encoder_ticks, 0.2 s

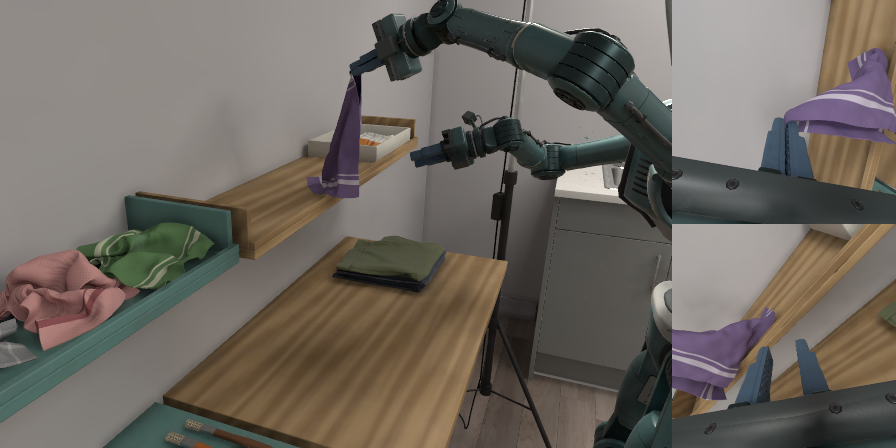R joints 67 21 -63 108 10 -79 -80, 595 -25 1216, 93 15 -33, -8 -80 -59, 27. L joints 133 34 -113 78 -94 44 -50, 671 173 1431, 89 -19 -42, -41 10 -91, 2. Torso joints 503. Base. Camera 243 1227 1509, 38 -86 -33, -91 -41 1
2816,2292,1326,3276,2164,1144,1140,27,3558,2438,765,2940,978,2552,1482,2,503,0,0,2048

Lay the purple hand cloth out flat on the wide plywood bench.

2824,2266,1276,3264,2117,1170,1111,27,3558,2439,764,2940,977,2551,1483,0,503,0,0,2048
